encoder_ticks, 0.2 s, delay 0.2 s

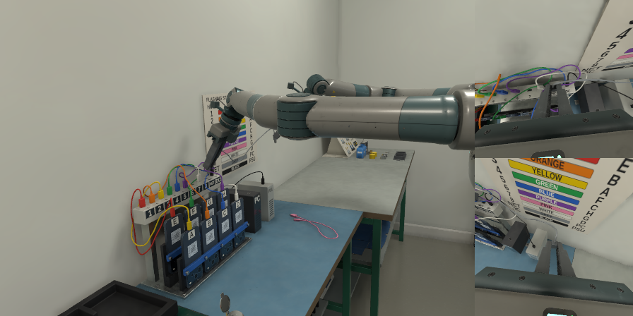R joints 88 46 -76 96 -115 72 -140, 798 -261 344, 63 13 -76, 20 -98 0, 14. L joints 92 13 -85 55 -114 71 -135, 908 97 292, 53 0 -85, 0 -100 0, 14. Torso joints 704. Base. Camera 223 1080 566, 49 -85 -21, -87 -49 -5
3053,2566,1188,3138,738,2862,455,14,3093,2191,1076,2674,755,2860,511,14,704,0,0,2048

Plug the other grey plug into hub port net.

3051,2565,1187,3137,736,2860,456,0,3090,2190,1075,2670,753,2855,510,0,704,0,0,2048
